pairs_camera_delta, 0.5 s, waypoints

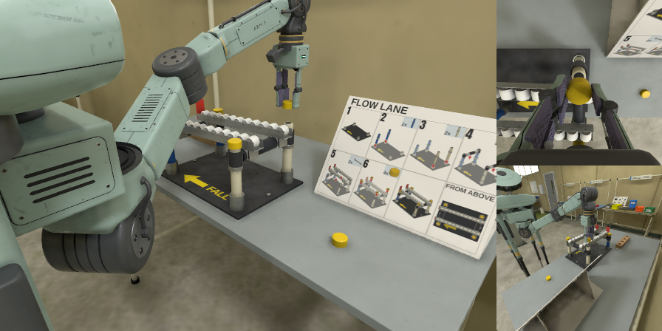R 115 -183 920, 2 91 42, 70 29 -66, 34. Base. Camera 485, -2 -91 -42

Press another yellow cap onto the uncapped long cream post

position x=+1 y=+39 z=+19 rotation rx=+0.1 ry=+0.0 rz=+0.0 grip=-33 | base forward=+0 left=+0 turn_left=+0.0
